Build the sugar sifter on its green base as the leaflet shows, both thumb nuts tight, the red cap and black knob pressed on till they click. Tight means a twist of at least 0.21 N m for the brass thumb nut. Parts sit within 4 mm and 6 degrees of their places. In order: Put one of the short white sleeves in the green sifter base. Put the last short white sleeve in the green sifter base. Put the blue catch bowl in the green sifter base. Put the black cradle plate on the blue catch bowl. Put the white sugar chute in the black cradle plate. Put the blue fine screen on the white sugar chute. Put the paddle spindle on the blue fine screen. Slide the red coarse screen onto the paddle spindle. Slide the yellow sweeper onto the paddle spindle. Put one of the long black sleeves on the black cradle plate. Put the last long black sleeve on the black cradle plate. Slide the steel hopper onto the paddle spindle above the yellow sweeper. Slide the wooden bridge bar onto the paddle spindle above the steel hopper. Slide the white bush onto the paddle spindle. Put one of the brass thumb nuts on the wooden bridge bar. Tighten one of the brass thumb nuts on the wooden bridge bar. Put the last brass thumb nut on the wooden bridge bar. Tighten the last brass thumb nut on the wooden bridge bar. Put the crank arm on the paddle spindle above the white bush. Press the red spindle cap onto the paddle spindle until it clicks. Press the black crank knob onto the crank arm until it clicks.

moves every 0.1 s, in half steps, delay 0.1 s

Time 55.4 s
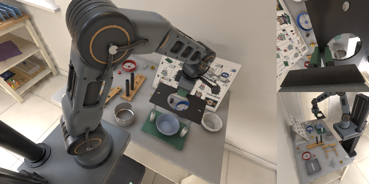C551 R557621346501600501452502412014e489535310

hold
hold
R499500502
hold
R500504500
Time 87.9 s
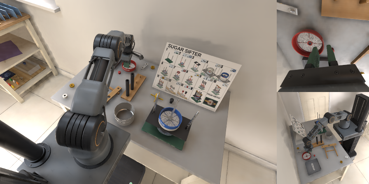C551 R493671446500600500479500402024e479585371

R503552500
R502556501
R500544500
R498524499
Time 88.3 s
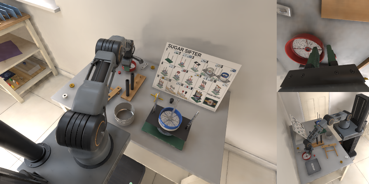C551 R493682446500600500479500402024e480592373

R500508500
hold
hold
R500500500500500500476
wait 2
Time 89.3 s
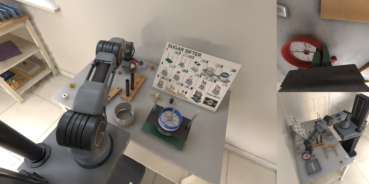C551 R493683446500600501479500402005e480593373

hold
R502486497
R505462494
R514446475500502500500
R528442446501504498500
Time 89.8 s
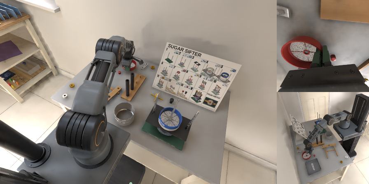C551 R494678445500600501479501402005e481586371

R540442427501506498500
R544442418500506500500
R544444418497506500500
R545442416498508499500
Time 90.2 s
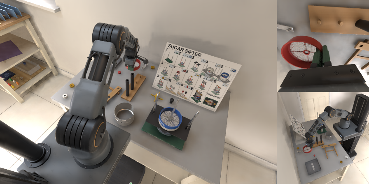C551 R502667431501600502476502403005e483569363

R545442416500506500500
R545442416500506500500
R545444416500506500500
R545444416500506500500
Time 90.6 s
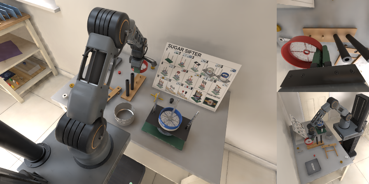C551 R511654413501600502471502404005e486553349

R546442415500508500500
R545442416498508499500
R545442416498506499500
R545442416500506500500
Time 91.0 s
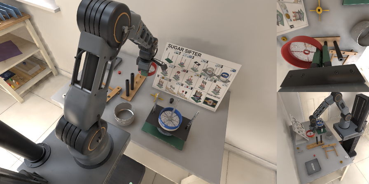C551 R521642394501600503465503406005e487542333

R546444415500506500500
R548446416498506499500
R548446416498506499500
R548446413500506500500
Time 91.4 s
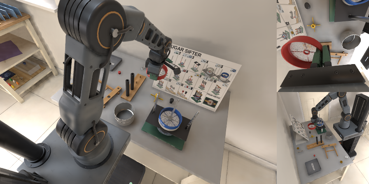C551 R531629375502600503461504408005e484535319

R548448413500506500500
R549450414500508500500
R549452414500508500500
R548452413498506499500
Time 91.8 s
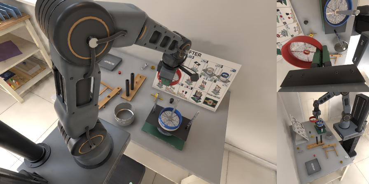C551 R542618356502600504456505410005e480532308

R543458422498504499500
R533470442500504500500
R522482464500504500500
R511492486
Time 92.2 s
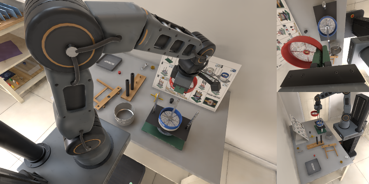C551 R551609338502600504452505412005e477531303

hold
hold
hold
R491506478
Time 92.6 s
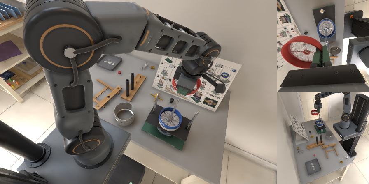C551 R552608337502600504452505412005e478531303

R480512457
R472514444
R473518442
R480522457500500500500
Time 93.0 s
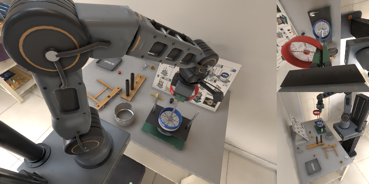C551 R547611328503600504452505412005e471530299

R488522476
R494512491
R500504497
hold
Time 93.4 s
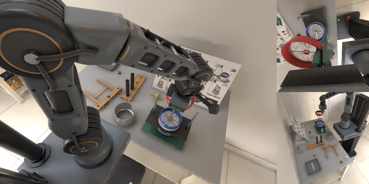C551 R545615323503600504452505412005e470530299

hold
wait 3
R500504500
R500508500
R500510500
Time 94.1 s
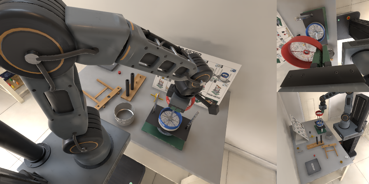C551 R545616323503600504452505412005e470530299

R500510500
R500508500
R500508500
R500510500
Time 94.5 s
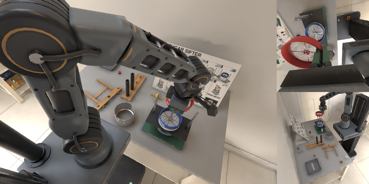C551 R545618323503600504452505412005e471530299

R500510500
R500510500
R500510500
hold
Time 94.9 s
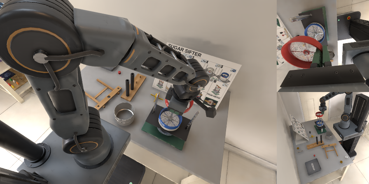C551 R545620323503600504452505412005e472531299

hold
hold
R500524500
R500550500
R500564500
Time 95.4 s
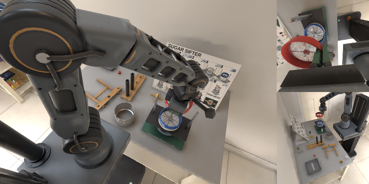C551 R545623323503600504452505412005e474531300

R498568499
R500572500
R500570500
R500560500
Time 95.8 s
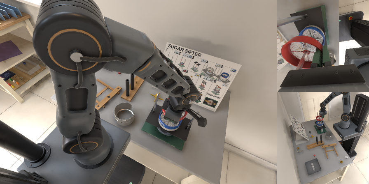C551 R545638323502600504452505412005e483532303

R498548499
R498526499
hold
hold
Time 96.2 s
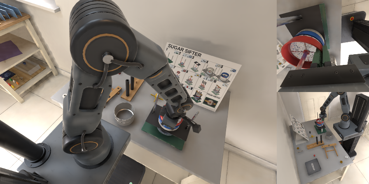C551 R545649323502600504452505412005e491535305

hold
hold
R500500500
R500502503499500502500
R500504503498500503500
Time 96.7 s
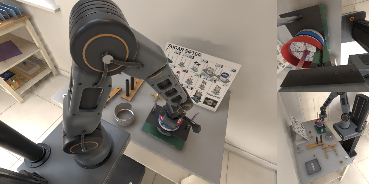C551 R545648323502600504452505412005e491535305

R502504501
R500504500
R498506499
R500506500
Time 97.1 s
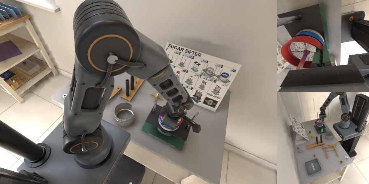C551 R545650323501600503452503412005e492535306

R500506500
R500508500
R500510500
R500508500
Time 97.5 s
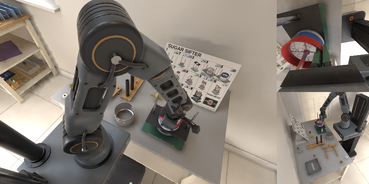C551 R545651323501600503452504412005e493536306

R500500500
hold
hold
hold
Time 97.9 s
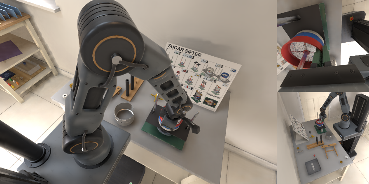C551 R545651323501600503452503412005e493536306

hold
hold
R500500500500500500537
hold
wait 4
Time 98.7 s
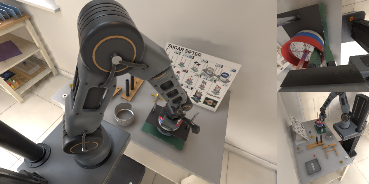C551 R545651323501600503452503412022e493536306

hold
hold
R498492499
R498472496
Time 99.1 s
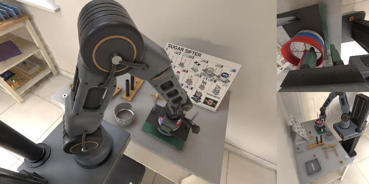C551 R545651323501600503452503412042e493536306

R493452490500498500500
R484446481498492499500
R476438482498482496500
R472418507496460492500
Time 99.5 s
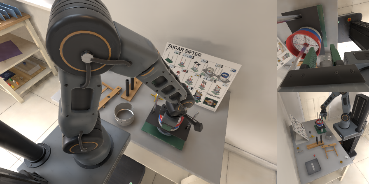C551 R541639320503600503459504409042e480532301

R472400534495440486500
R472396547495428484500
R473404552498424483500
R482432561502418481500
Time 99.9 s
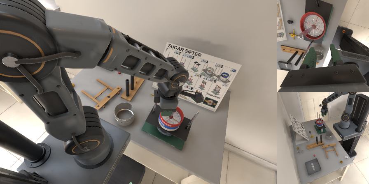C551 R536619327512599503502502400042e464530296

R491466568506414482500
R499502574509414482500
R504528575513414482500
R505544576515412486500
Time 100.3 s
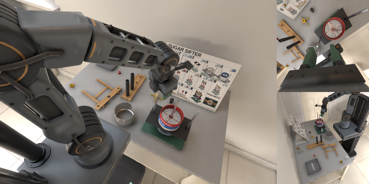C551 R534614342520596518562502422042e458531292

R507552578517414488500
R508552576518418489500
R506550572519420492500
R503552572521418496500
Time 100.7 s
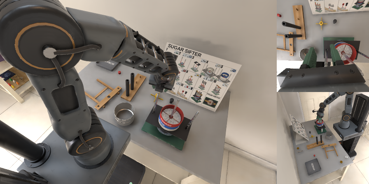C551 R535625359509591540597501475042e470530300

R504556575523416500500
R506562572522414504500
R511568566521414506500
R518580559518414509500
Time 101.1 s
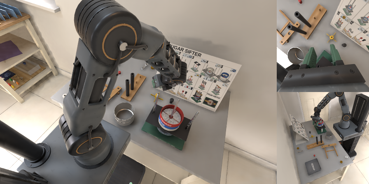C551 R536637375478584550592500539042e492536314

R524590551518414513500
R533600542515420514500
R537602530512426514500
R530584520508440513500
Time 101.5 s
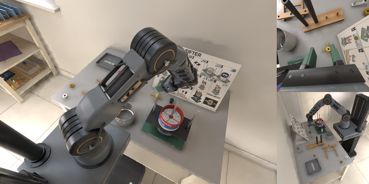C551 R543657385443575533550500587042e517559331

R522560514504460508500
R510532507502480504500
hold
hold
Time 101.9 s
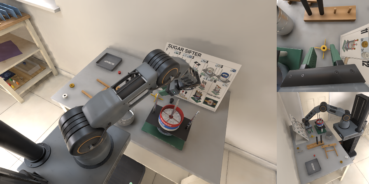C551 R547668388432571518525499597042e526581340

hold
R494518501
R488538503
R482546504
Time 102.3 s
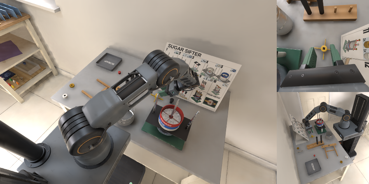C551 R545672388432571519526499597042e526583341

R481546506
R485538504
R489528502
R494514501
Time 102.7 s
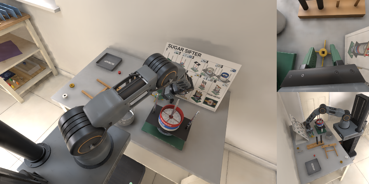C551 R542680389432571519526499597042e527587342

R497506500
hold
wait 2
R501496498
R510478497
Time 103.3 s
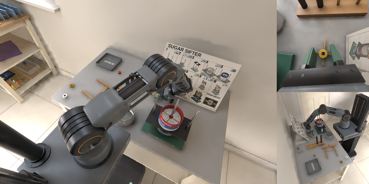C551 R541681389432571519526499597042e527588343

R516458495
R521446496
R521448496500496500500
R516464499500482500500
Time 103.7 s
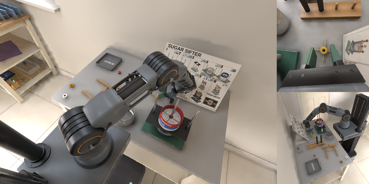C551 R545673388432571519526499597042e526583341

R507482500500470500500
R502496504500468500500
R501498506500472500500
R500500503500482500500
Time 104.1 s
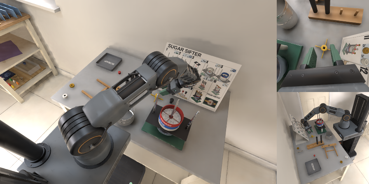C551 R547668388430571506508499600042e526586343

hold
hold
hold
R493518500
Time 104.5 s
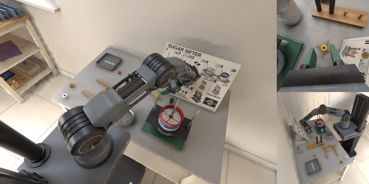C551 R547668388430571500500499600042e526588344

R483538500
R480546500
R481544498
R484538498
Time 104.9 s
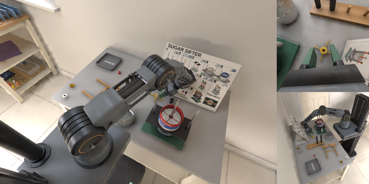C551 R543677388430571500500499600042e526591346

R487528500
R492516501
hold
hold
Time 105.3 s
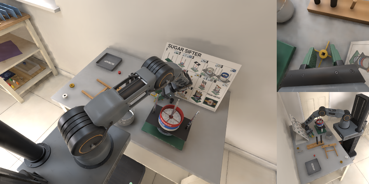C551 R541681388430571501500499600042e525593346

hold
R500500500500500500460
R500500500500500500460
R500500500500500500460
R500498500500500500463
hold
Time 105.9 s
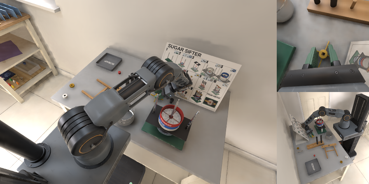C551 R541681388430571501500499600024e525593346

hold
R501486498
R502460497500504500500
R504436485500518500500
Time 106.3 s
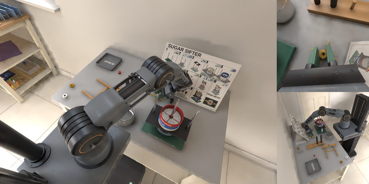C551 R541680388430571501500499600022e525592346

R504418468500538500500
R507408458500552500500
R509404454500558500500
R510406453500558503500
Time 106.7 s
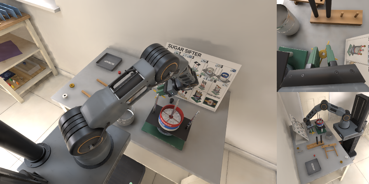C551 R542663382433571519526499596022e523572337

R509404452500558503500
R510406453499556502500
R512404451500558500500
R513406450500558500500
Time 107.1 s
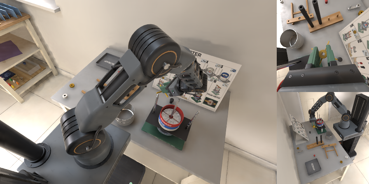C551 R544642372448571547566499575022e514551320

R513406450500558500500
R514410445500556503500
R514416438500554503500
R517428428500550500500
